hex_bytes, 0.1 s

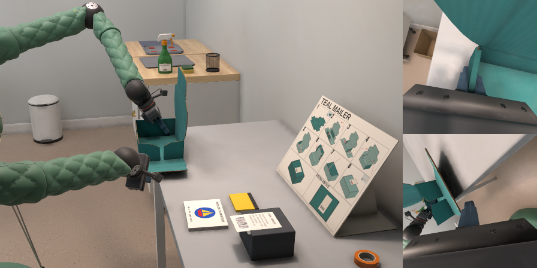R -181 693 1392, 20 64 74, -16 77 -62, 0. L -148 672 1805, 53 84 10, 18 0 -98, 9. Base. Camera 700, 0 36 93, 100 0 0

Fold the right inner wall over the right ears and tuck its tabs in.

8567B17FB8067C27B5FFF800800800800800800FFF800800800
